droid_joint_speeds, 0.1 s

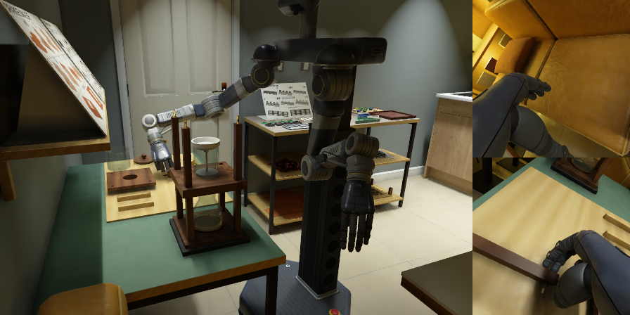R joints 47 59 -74 43 95 -91 -90, 486 -298 26, -22 2 -97, 8 100 0, 21, tips 15 28 124, 24 64 125, 6 64 125, -10 40 66, -22 39 59. L joints 84 -6 -8 123 17 -84 -27, 223 481 87, 0 0 -100, -70 -72 0, 96, tips 15 12 123, 21 -106 124, 4 -106 125, -13 -107 122, -28 -104 102. Torso joints 615. Base. Camera 810 1046 547, -41 -86 -32, -90 43 0

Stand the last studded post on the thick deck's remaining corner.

[0.00, 0.00, 0.00, 0.00, 0.00, 0.00, 0.00, 0.86, 0.001, 0.028, 0.000, 0.000, -0.026, 0.000, 0.000, -0.026, 0.000, 0.000, 0.000, 0.000, 0.000, 0.000, 0.000, 0.00, 0.00, 0.00, 0.00, 0.00, 0.00, 0.00, 0.00, 0.000, 0.000, 0.000, 0.000, 0.000, 0.000, 0.000, 0.000, 0.000, 0.000, 0.000, 0.000, 0.000, 0.000, 0.000, 0.000, 0.000, 0.000, 0.00]
